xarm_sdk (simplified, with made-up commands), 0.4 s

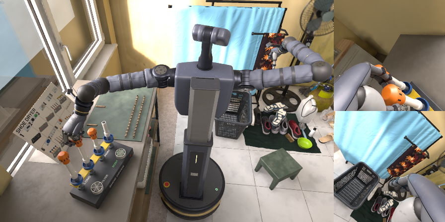R 411 -460 300, 0 0 -100, 100 0 0, 96, tips 15 -12 123, 21 106 124, 4 106 125, -13 107 122, -28 104 102. L -366 546 345, 0 0 -100, 85 -52 0, 34, tips 16 -23 124, 24 -72 125, 6 -72 125, -10 -43 56, -22 -42 51. Base. Camera -941 73 1113, 71 9 -70, 11 -99 -1
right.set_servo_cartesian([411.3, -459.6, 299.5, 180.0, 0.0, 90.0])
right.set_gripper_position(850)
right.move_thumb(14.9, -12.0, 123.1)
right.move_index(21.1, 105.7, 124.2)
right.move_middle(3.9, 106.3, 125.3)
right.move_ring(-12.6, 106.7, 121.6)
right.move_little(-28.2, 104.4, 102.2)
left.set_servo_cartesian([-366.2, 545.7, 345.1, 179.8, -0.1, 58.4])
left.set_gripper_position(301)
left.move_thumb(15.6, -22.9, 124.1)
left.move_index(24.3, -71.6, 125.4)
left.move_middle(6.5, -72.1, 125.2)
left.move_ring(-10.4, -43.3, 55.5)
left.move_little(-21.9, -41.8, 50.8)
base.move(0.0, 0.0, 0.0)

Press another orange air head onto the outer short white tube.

left.set_servo_cartesian([-366.4, 545.6, 335.9, 179.8, -0.1, 58.4])
left.set_gripper_position(170)
left.move_thumb(17.3, -43.1, 119.0)
left.move_index(22.8, -60.4, 123.0)
left.move_middle(6.2, -62.9, 122.7)
left.move_ring(-10.2, -42.8, 55.6)
left.move_little(-21.5, -41.7, 50.8)
base.move(-0.2, 0.0, 0.0)
